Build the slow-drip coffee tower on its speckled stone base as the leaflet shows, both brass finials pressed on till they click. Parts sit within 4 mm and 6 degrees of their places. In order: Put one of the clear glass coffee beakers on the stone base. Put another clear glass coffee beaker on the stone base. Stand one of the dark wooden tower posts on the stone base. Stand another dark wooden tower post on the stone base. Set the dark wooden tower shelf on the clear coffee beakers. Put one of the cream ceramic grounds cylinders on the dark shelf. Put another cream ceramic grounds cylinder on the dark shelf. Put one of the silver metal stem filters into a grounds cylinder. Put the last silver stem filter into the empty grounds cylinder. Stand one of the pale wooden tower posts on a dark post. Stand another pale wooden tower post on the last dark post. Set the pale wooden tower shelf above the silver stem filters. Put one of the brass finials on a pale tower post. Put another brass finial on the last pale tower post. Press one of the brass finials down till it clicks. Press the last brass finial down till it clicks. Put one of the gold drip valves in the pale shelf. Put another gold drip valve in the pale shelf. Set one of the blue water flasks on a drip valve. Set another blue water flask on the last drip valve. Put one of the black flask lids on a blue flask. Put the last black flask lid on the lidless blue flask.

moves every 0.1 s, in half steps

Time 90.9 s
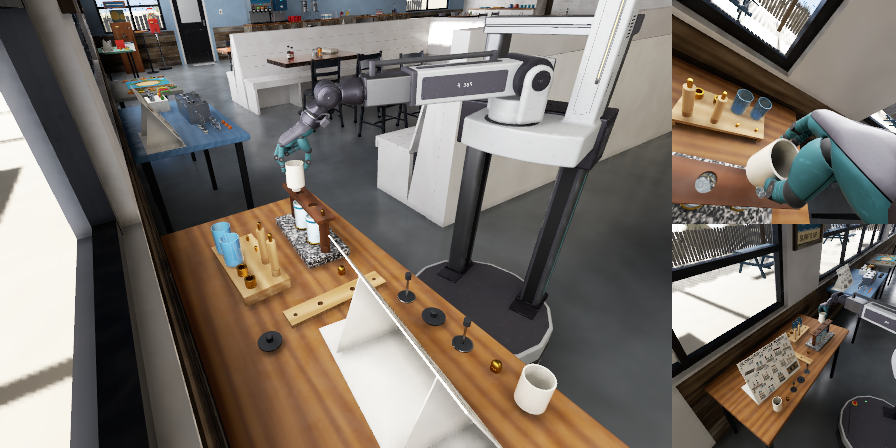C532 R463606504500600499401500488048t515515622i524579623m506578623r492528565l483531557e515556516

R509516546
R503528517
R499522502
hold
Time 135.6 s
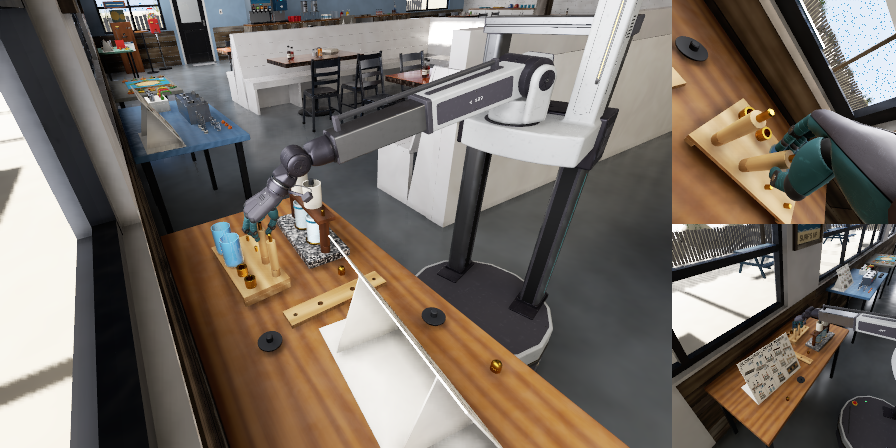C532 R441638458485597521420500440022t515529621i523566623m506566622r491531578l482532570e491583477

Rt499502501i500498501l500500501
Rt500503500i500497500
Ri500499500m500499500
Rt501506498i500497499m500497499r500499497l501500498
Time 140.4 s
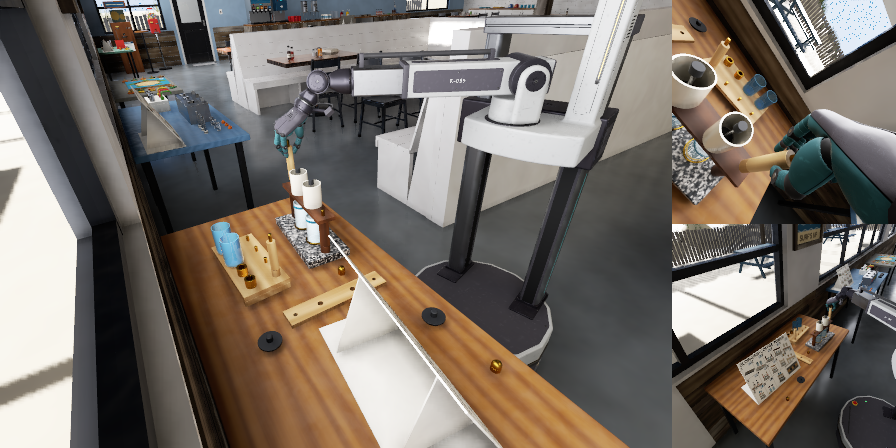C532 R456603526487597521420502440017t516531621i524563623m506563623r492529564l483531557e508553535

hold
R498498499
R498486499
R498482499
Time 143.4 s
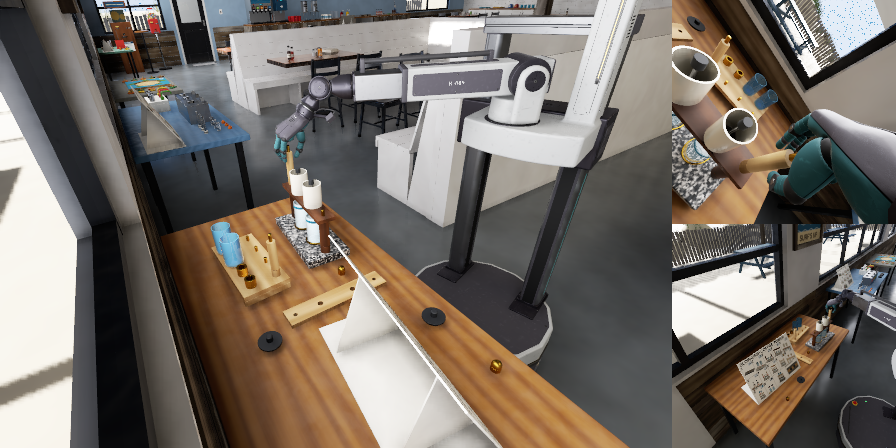C532 R456607526485597519420499440033t515523622i524571623m507572623r492529568l482531559e509557536

Rl500501506
R498498499r500501503
R498484499r500501503l500501502
R499464497r500501503l500501502
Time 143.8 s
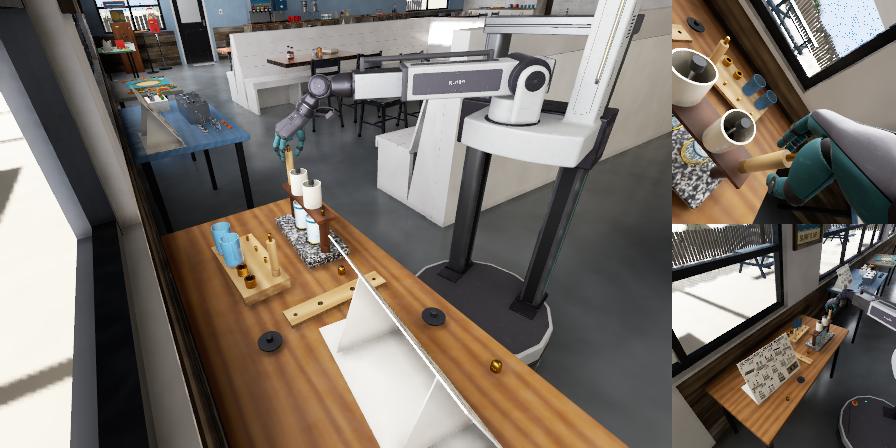C532 R456605526485597519420499440039t515520622i523575623m507575623r492531574l482532565e509556536

R501436498r500501503l500501502
R500422491l500501502
R497440461r500500503l500500504
R495476424
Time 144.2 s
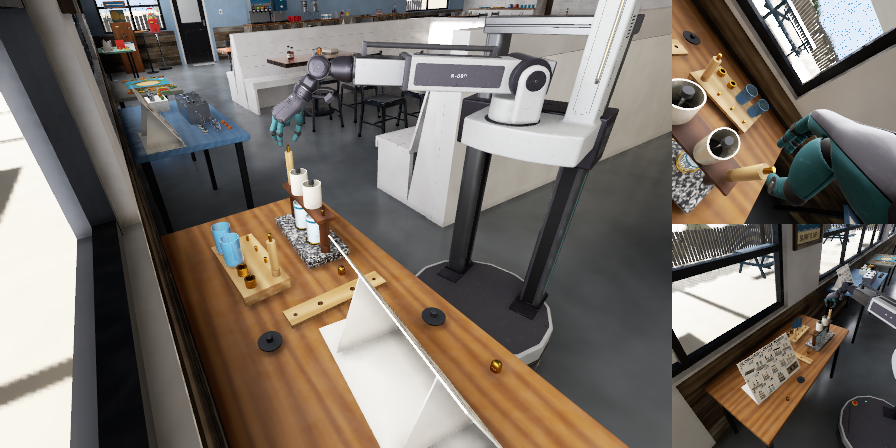C532 R456592521485597519420499440039t515520622i523575623m507575623r492531577l482532569e509545534

R494508403
R492526398
R491534400
R493538401500500500500
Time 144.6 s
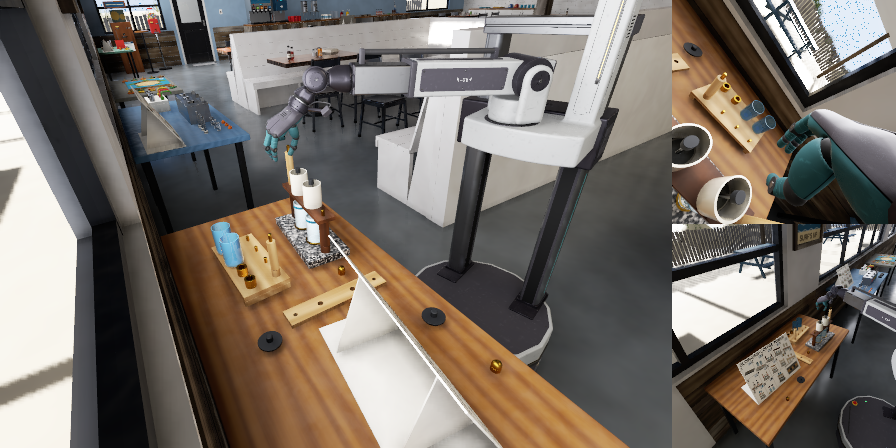C532 R454598500485597519420500440039t515520622i523575623m507575623r492531578l482532570e507548516

R495536400502500501500
R495536400
R493536399
R493536399
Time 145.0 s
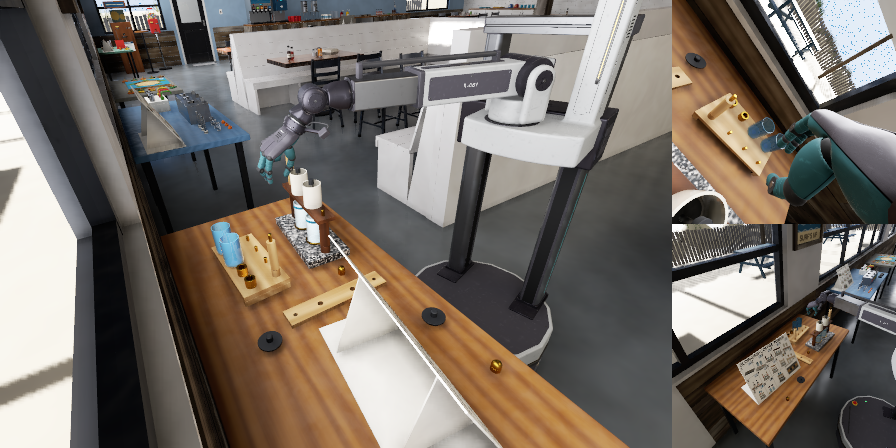C532 R453605478485597520420500440039t515520622i523575623m507575623r492531578l482532570e504554498

R495536400
R494536402500500500500
R494536402
R494536402
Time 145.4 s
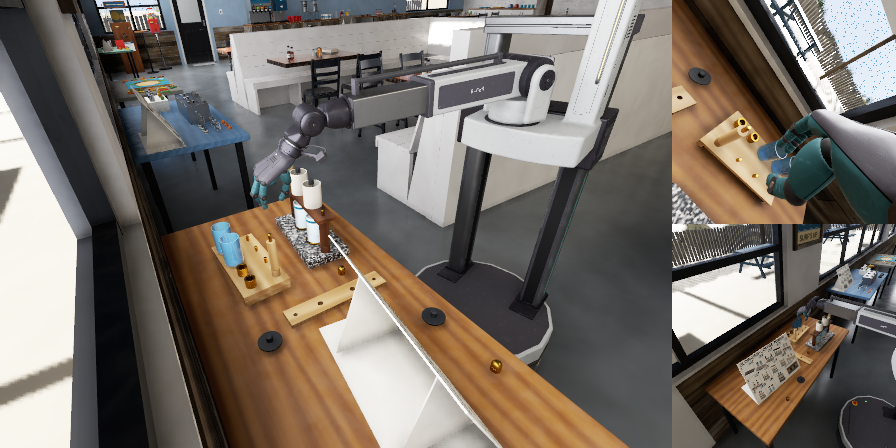C532 R451613457485597521420501440039t515520622i523575623m507575623r492531578l482532570e502561479

R495532411
R495528424
R497528452
R498528477
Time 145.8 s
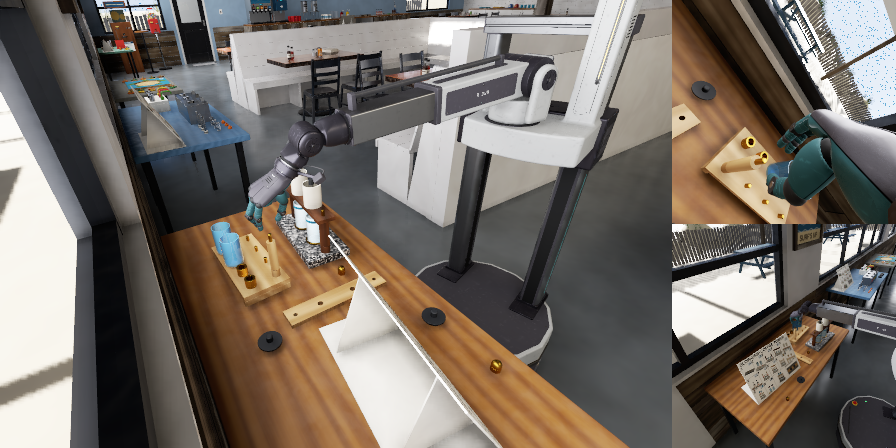C532 R450620444485597521420501440039t515520622i523575623m507575623r492531578l482532570e500567465

R499518493
R501506498500500500500
hold
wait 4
R499500502
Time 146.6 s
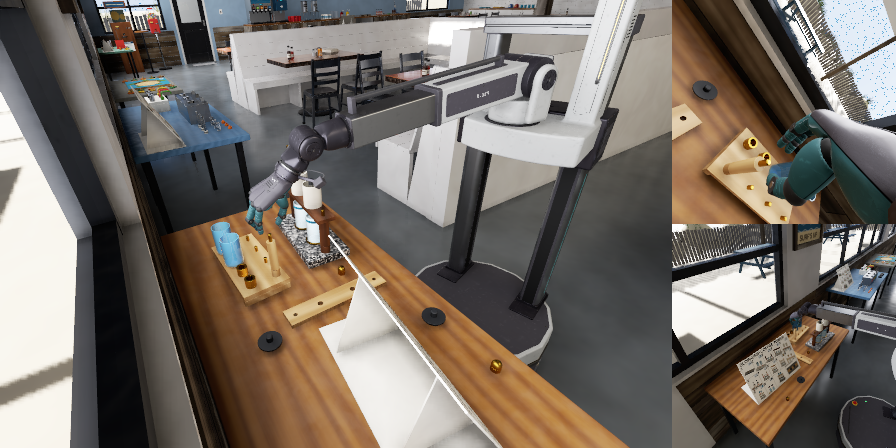C532 R450621443485597521420500440039t515520622i523575623m507575623r492531578l482532570e500569464

hold
hold
hold
R498524499
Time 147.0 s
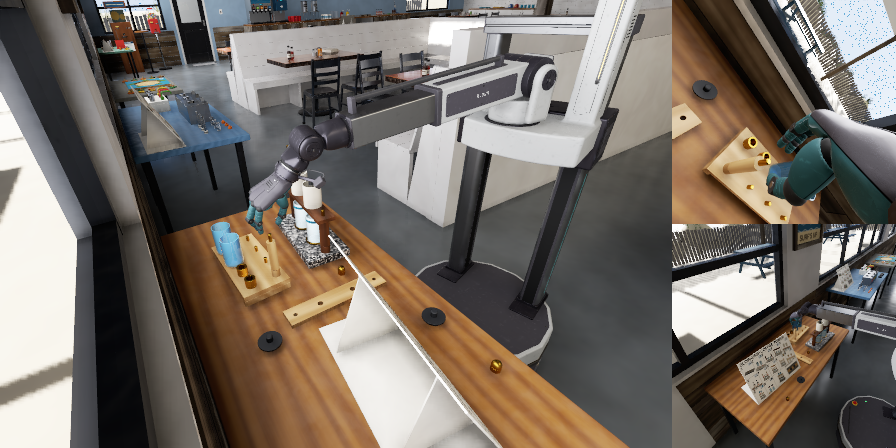C532 R450621444485597521420500440039t515520622i523575623m507575623r492531578l482532570e500569465

R498548499
R498560499501500503500
R500560500t500501500i500498500m500498500
R501552498t500505500i500495500m500494500
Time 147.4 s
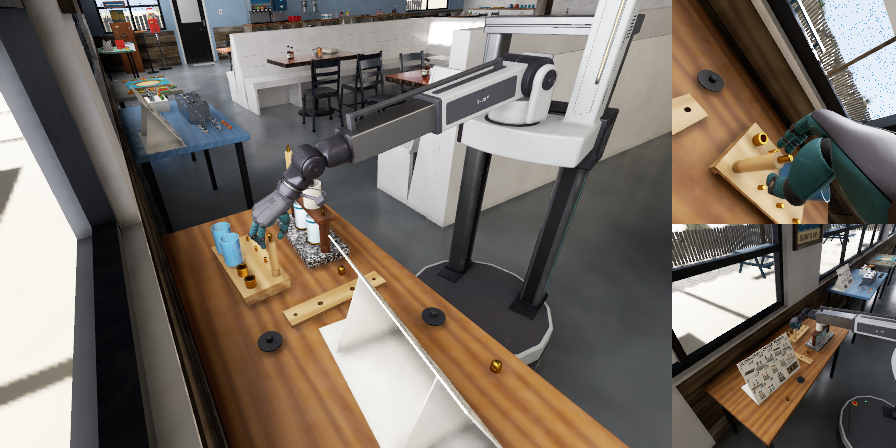C532 R450634444484596521420500440038t515521622i523574623m507574623r492531578l482532570e500579464

R500538500t500508500i500492500m500491500
R500518500t500510500i500490500m500494500
R500506500t500505500i500495500m500494500
Rt500503500i500496500m500496500
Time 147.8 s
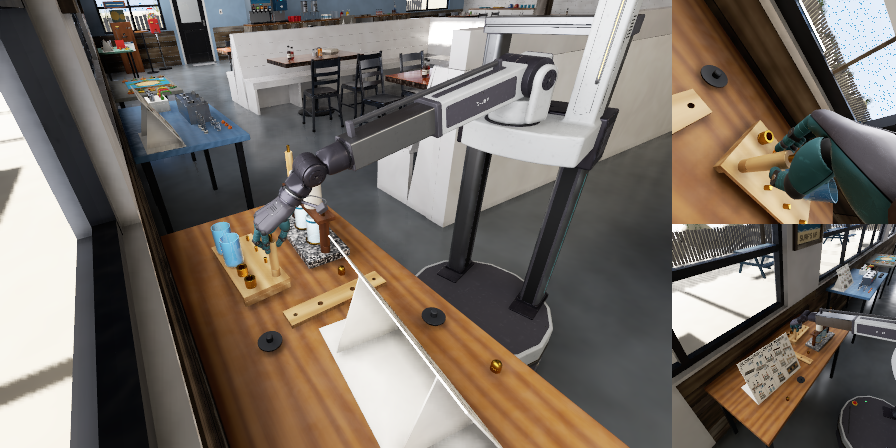C532 R450638444484596521420500440021t515529622i524565623m507566623r492531578l482532570e500583464

Rt500498500m500499500
Rt500503499i500496499m500499499r500500499l501500500
Rt501509497i499495499m499497498r500499496l501500497
Rt501511497m499496498l502499496
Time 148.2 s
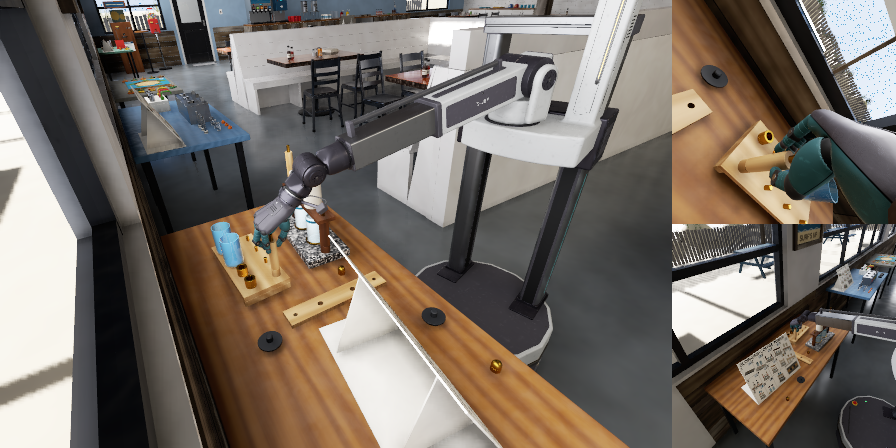C532 R450638444484596521420500440018t515530621i524563623m506564622r492531576l482532568e500583464

Rt501509497r500499496
Rt500506498m500497499r500499496l502500496
Ri500495499r500499496l501499496
Rr500499496l501499496
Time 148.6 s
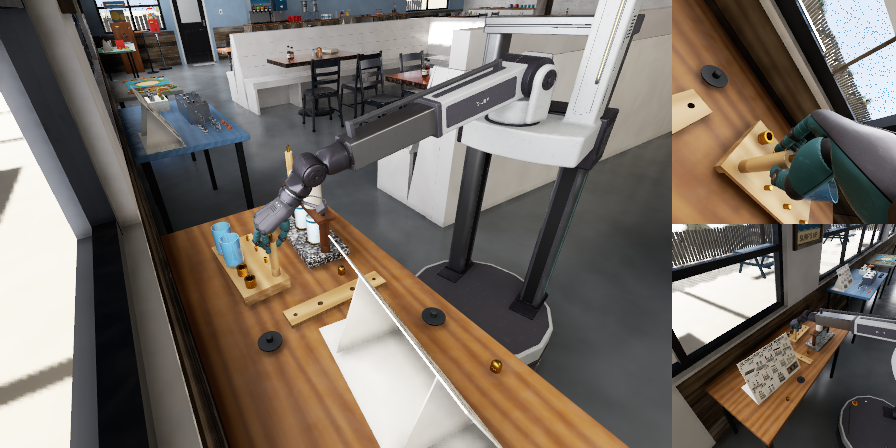C532 R450638444484596521420500440018t515530621i524563623m506564622r492530572l483531563e500583464

Rr500499496l501499496
Rr500499496
Rr500499496
Rr500499496l500501498
hold
hold
Rr500501498
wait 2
Rr499501497
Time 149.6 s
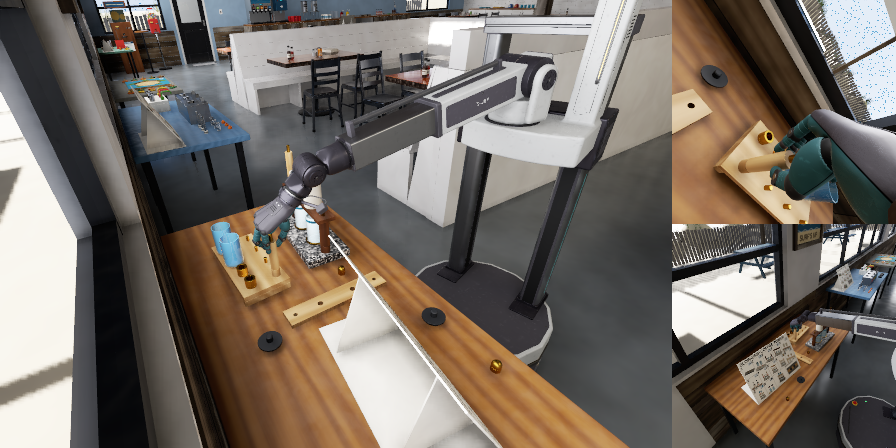C532 R450638444484596521420500440018t515530621i524563623m506564622r492529565l483531557e500583464

hold
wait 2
R498482499
R502460501500498500500
R513434511501492498500
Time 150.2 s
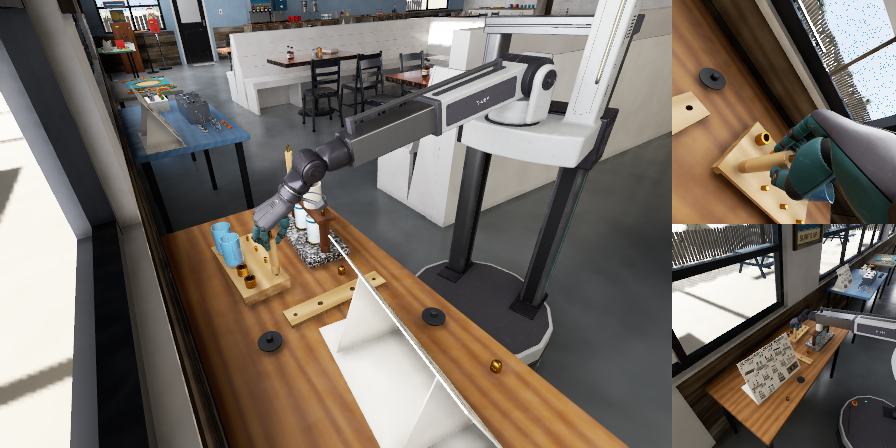C532 R450634444484596521420500440018t515530621i524563623m506564622r492529565l483531557e500580465

R526416524501484498500
R547418541500476500500t501507498i499495499
R562430555500472500500t502509498i499494499m500496499r500500498
R570438561500470500500t502510498l501500500
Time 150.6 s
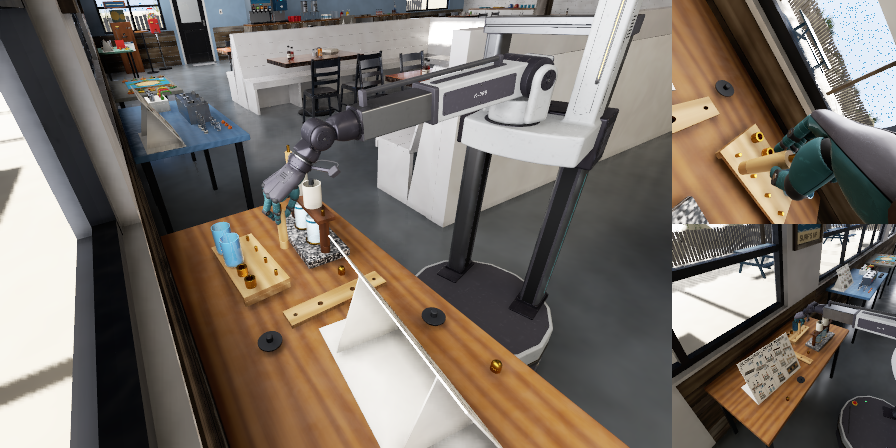C532 R460617451481596518431500428018t515530621i524563623m506564622r492529565l483531557e508566475

R571440564501468498500t502510497i498493498
R571442564501468498500t501512496i498493498m500495498
R570444563501470498500
R567448559501472498500i499492498
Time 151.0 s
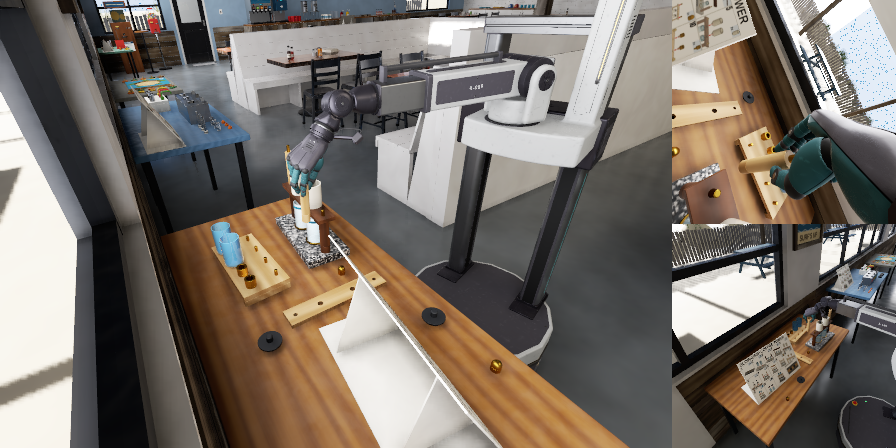C532 R475604464476596514449500414017t515531621i523563623m506563622r492529564l483531556e521555492

R558456550501476498500
R537482534501484498500
R518506518501492498500
R504512506t501509498i499493499m500496499
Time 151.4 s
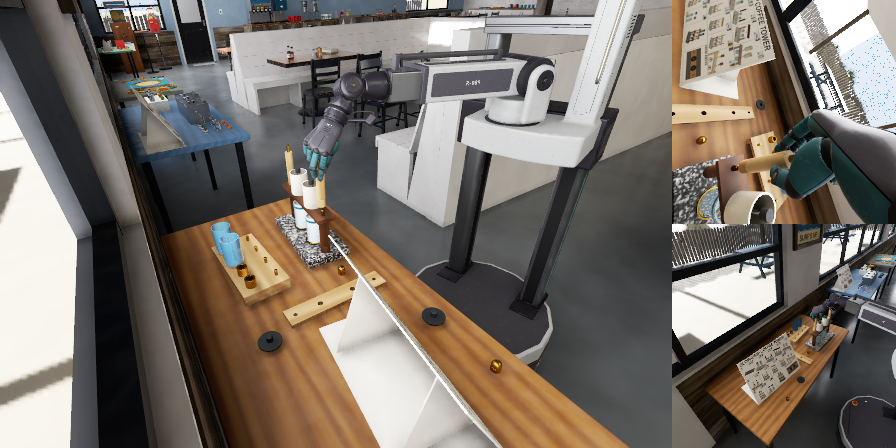C532 R484600472475596511460500408017t515531621i524563623m506563622r492529564l483531556e528551501

Rt501507498i499494499m500497499
hold
Rt501508498
Ri499495499l500500501
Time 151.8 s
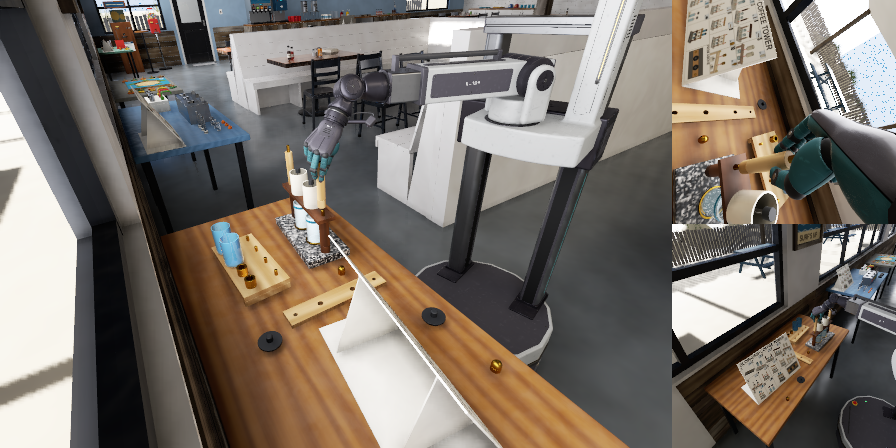C532 R484600472475596511460500408017t515530622i524562623m506563622r492529564l483531556e528551501

R498502499499500497500
R498504499497500496500
R498504499
R498506499
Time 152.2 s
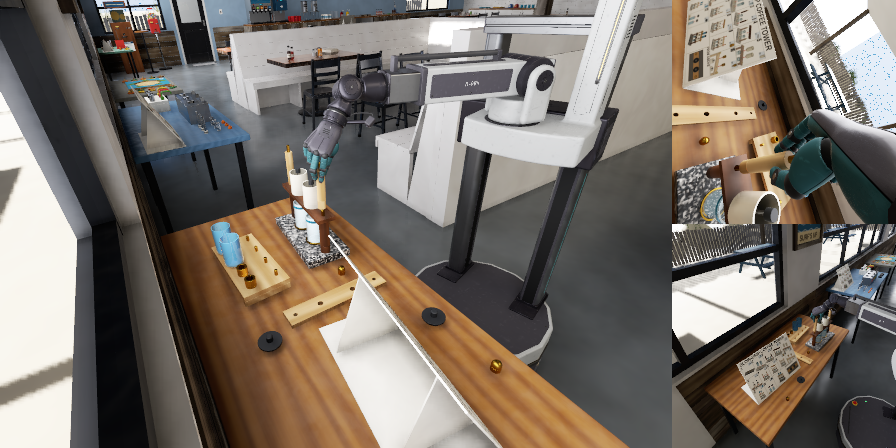C532 R484601472477597510460500408017t515530622i523562623m506563622r492529564l483531557e527552502

R498510499
R498512499
R498512499
R501510498
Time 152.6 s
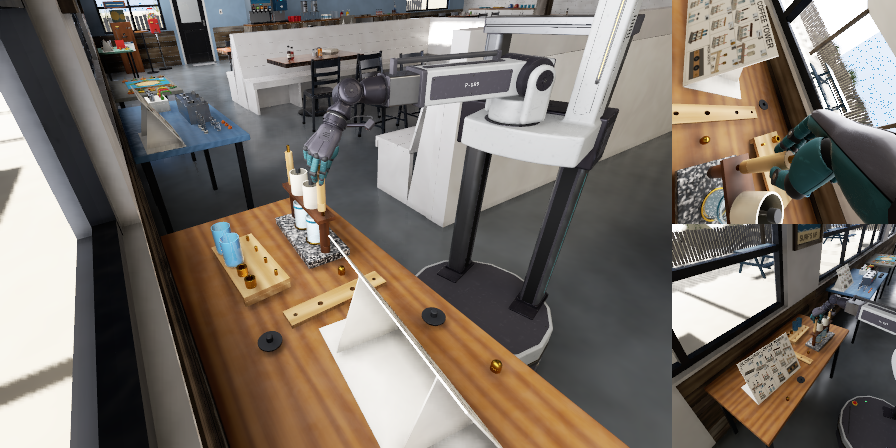C532 R484603472477597510460500408017t515530622i523562623m506563622r492529564l483531557e527553502

R501508498t502510497l501500501
Rt502511497i499495499m500496499
Rt502512496i499494499
Rt502513496m500495499
R498504499l501500500
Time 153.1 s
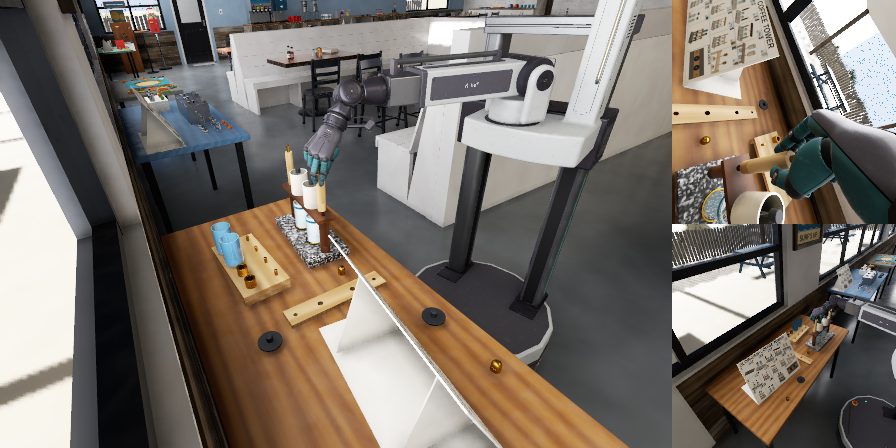C532 R484603472477597510460499408017t515530622i523562623m506563623r492529564l483531557e527554501

R498492499t502512496m500495498
R498482499
R498484499
hold
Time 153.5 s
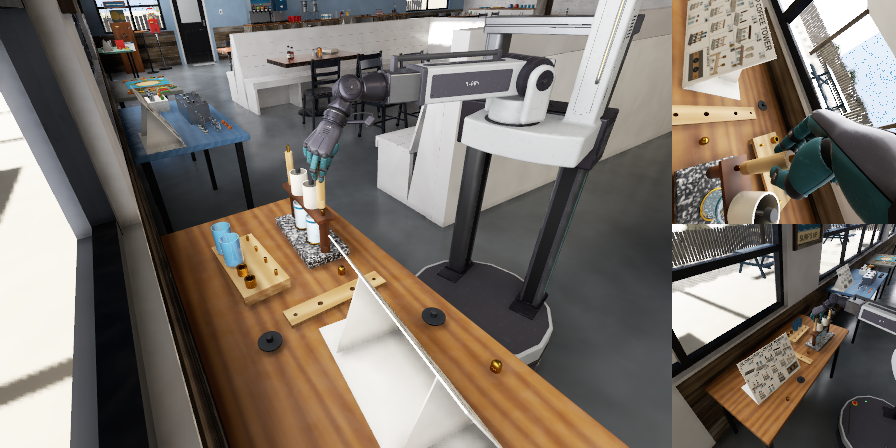C532 R484601472477597510460500408017t515530622i523562623m506563623r492529564l483531556e527552501

hold
hold
R500502500499500497500
R500504500498500495500
R500504500498500495500
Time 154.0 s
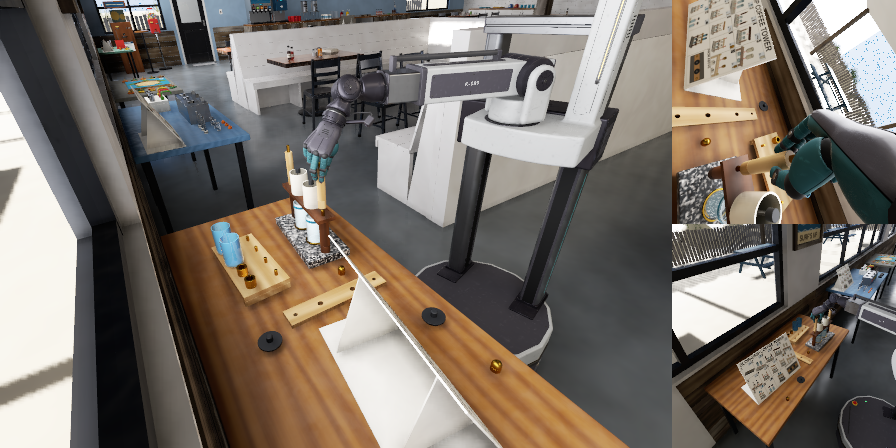C532 R484601472479597509460500408017t515530622i523562623m506563623r492529564l483531556e526552502

R500506500
R498510499
R498512499
R499512497
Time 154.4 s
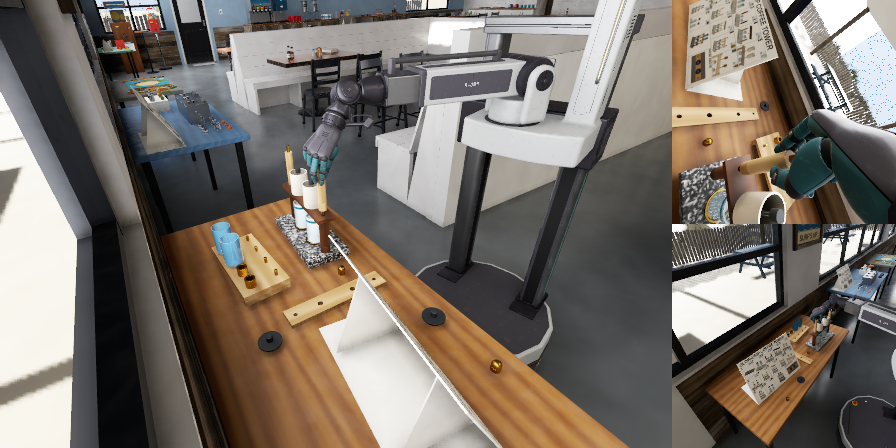C532 R484603472480598509460500408017t515530622i523562623m506563623r492529564l483531556e526553502

R501512498
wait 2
R498500499
hold
R498504499t502509497i499495499m500496499
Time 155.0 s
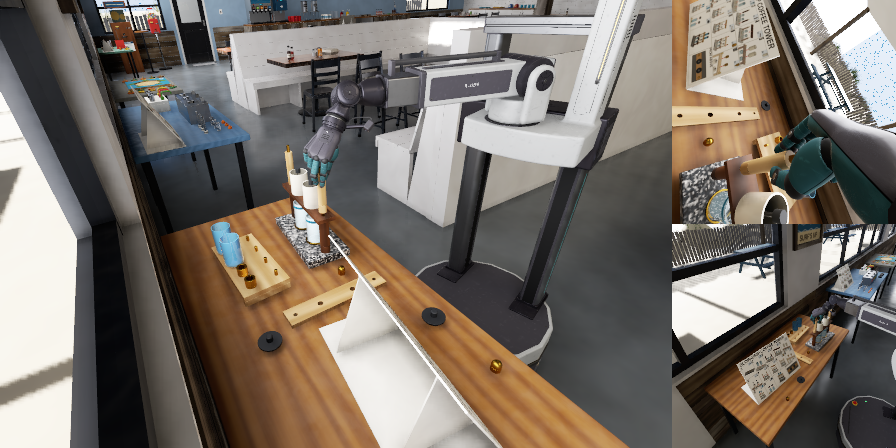C532 R484604472480598509460500408017t515530622i523562623m506563623r492529564l483531556e526554502

R498514499t500503499i500498499m500499499r500500499
R498522499t500499500i500501500m500501500r500500501l500500501
R498516499r499500500l499500500
Rt500499500i500501500m500501500r500500499l501500500
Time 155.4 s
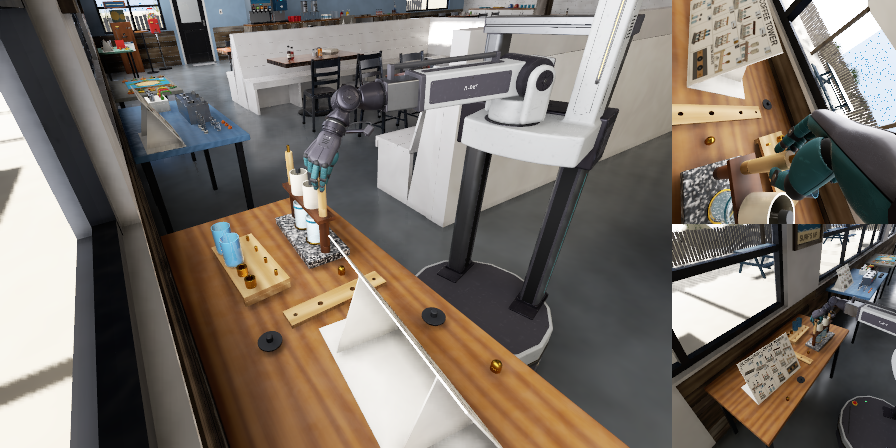C532 R484608472480598509460500408020t515529622i524563623m506564623r492529565l482531557e526557502

Ri500501500m500501500r500500499l501500500
Rt500497500i500503500m500503500l501500500
Rt500494500i500508500m500507500r500500503l500500502
Rt500491500i500511500m500509500l500500506
Rt500494500m500507500r499501509l500501510
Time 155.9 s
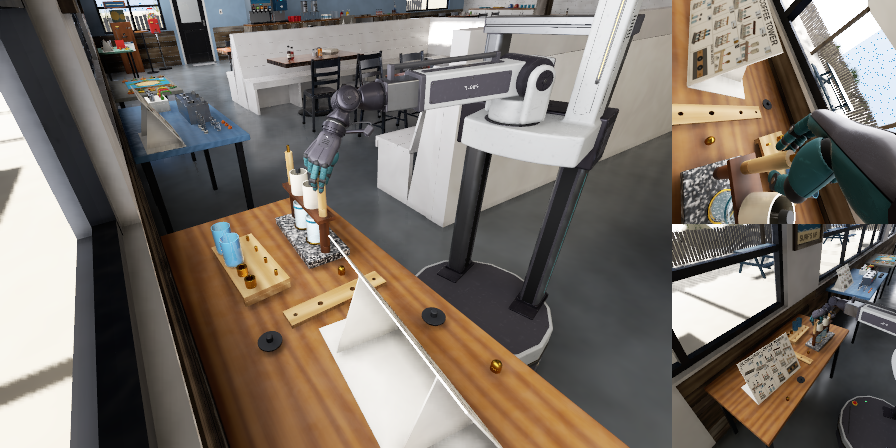C532 R484608472480598509460500408029t515525622i524569623m506569623r492529566l483531557e526557502

Ri500504500m500504500l500500506
R500496500l500500506
R500482500r500501503l500500505
R498464499t500499500i500501500m500502500r500501503
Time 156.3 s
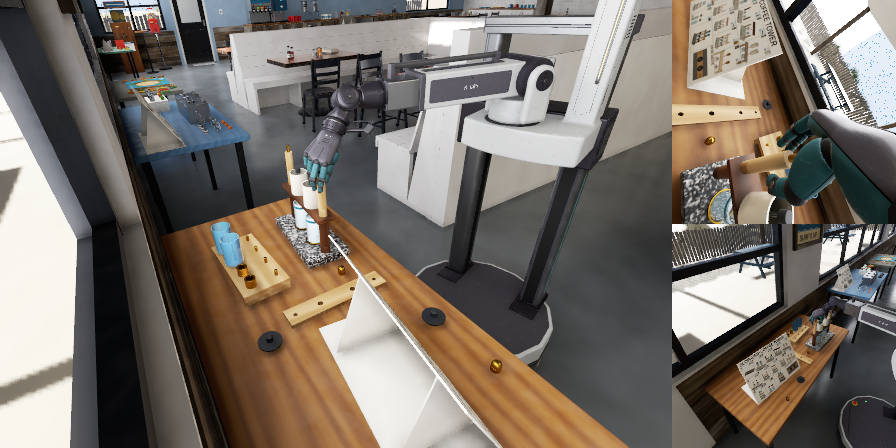C532 R484607472480598509460500408040t515520622i524575623m506575623r492530574l482531566e526556502

R498436499t500495500i500505500m500505500r500501503
R499412497t500492500i500508500m500508500l500501502
R501398494t500489500i500510500m500510500
R500408487t500489500i500510500m500511500
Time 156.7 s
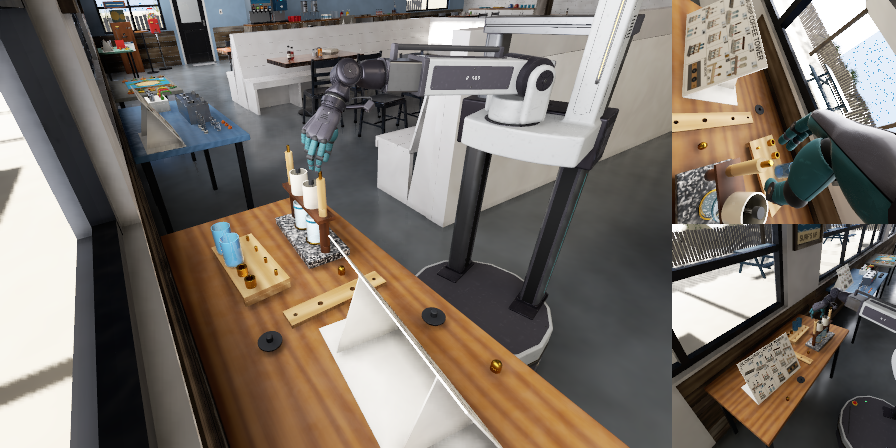C532 R485589472479597509460500408055t515513622i524583623m506583623r492531578l482531569e526542502

R504462464501494498500t500492500i500508500m500508500l500501501
R508524442499488497500t500495500
R509568435498478495500
R509584440497470492500i500501500
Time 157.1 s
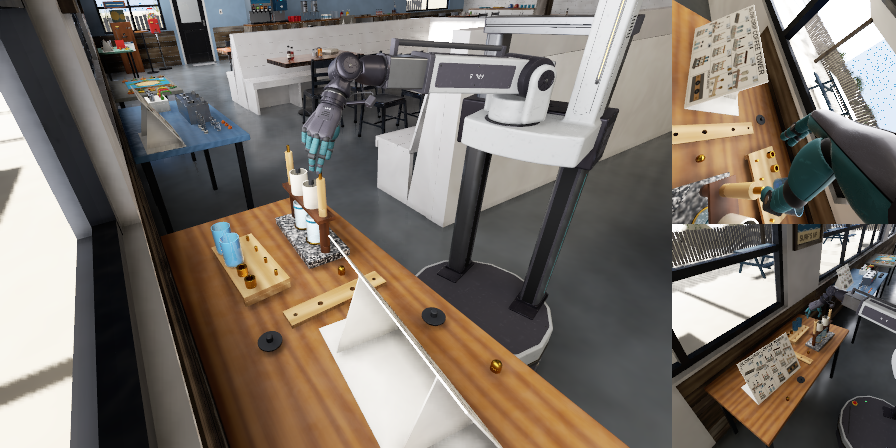C532 R486590461481598507469500405071t515504622i524590623m506591623r492531578l482532570e524542494

R507590444497466492500
R509592444497464492500
R510592443498464490500
R507590444500464491500
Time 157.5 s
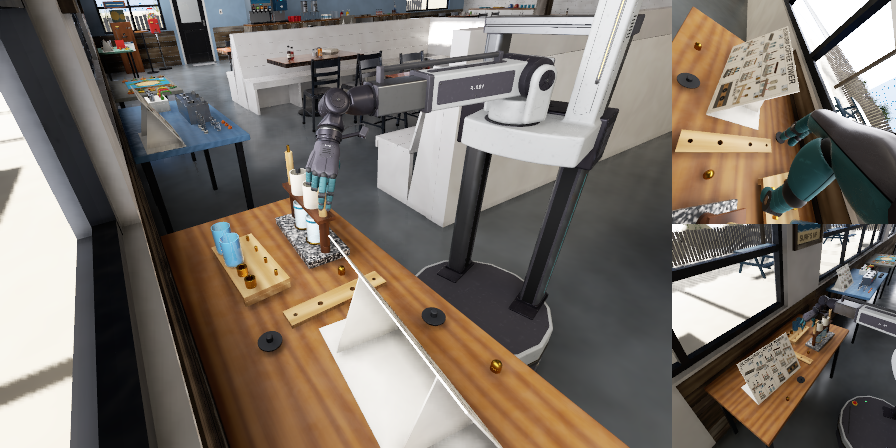C532 R488609449486599501494500400072t515504622i524591623m506591623r492531578l482532570e516558486

R507590444499464493500
R507590444500464491500
R507590444500464491500
R507590444500466491500
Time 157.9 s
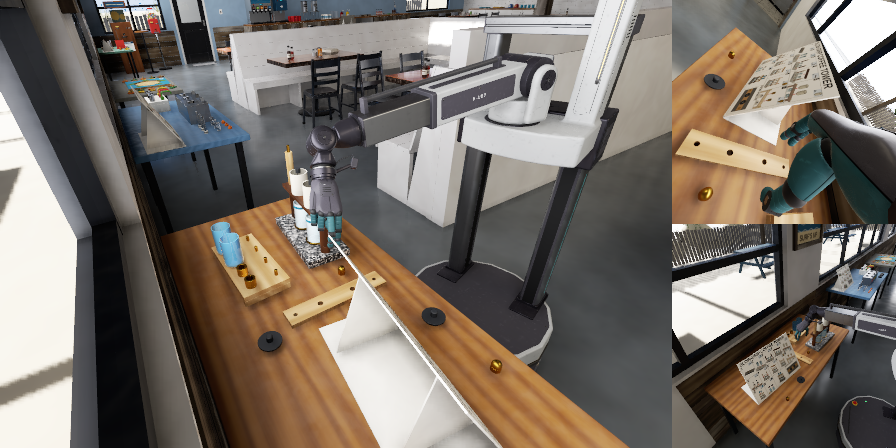C532 R490626439491600499518500402072t515504622i524591623m506591623r492531578l482532570e507575475

R509592449502466492500
R508594455503466493500
R505590467503468493500
R502580479501472494500
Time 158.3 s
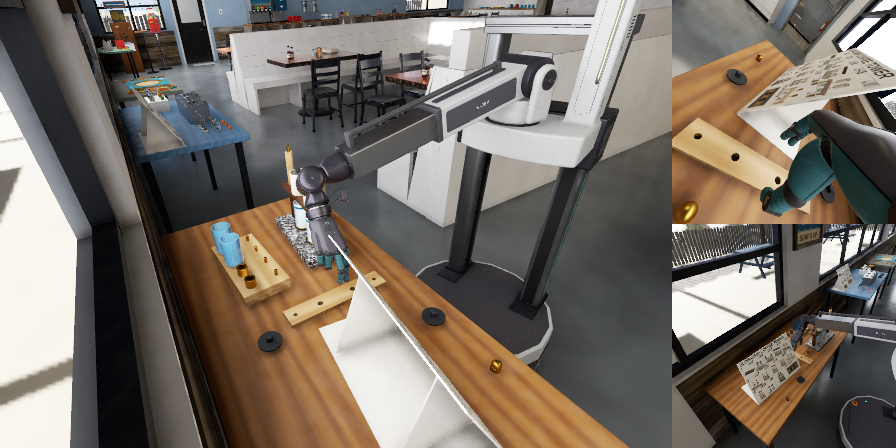C532 R492649428498600499544500410072t515504622i524591623m506591623r492531578l482532570e499592463

R501562489500482496500
R499546497501492498500
R500522500
R500508500
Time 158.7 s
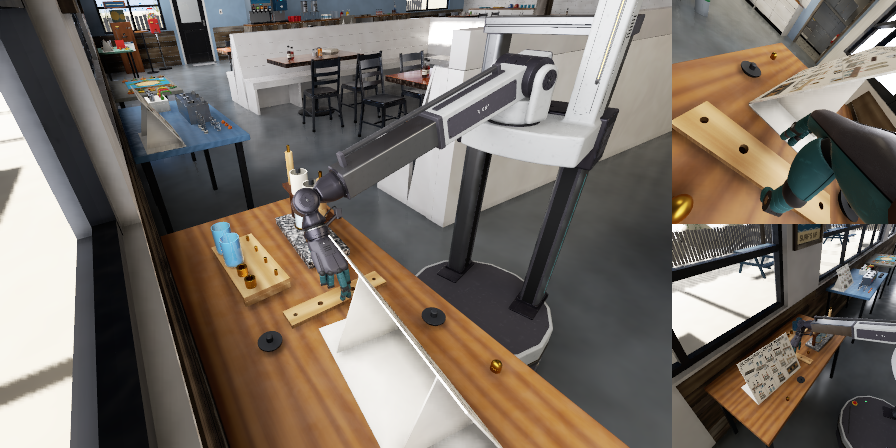C532 R492659426500600500552500415072t515504622i524591623m506591623r492531578l482532570e495601460

hold
hold
R497520501
R496538500t500501500i500498500m500498500
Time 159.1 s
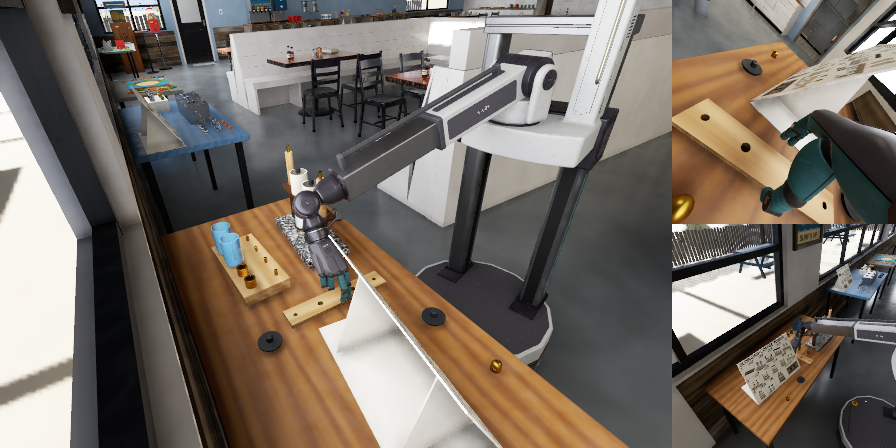C532 R492662426500600500552500415071t515504622i524591623m506591623r492531578l482532570e495603460

R496542500t500505500i500495500m500495500
R498534499t500508500i500492500m500491500
R500520500t500510500i500493500m500490500
R500506500t500508500i500493500m500495500
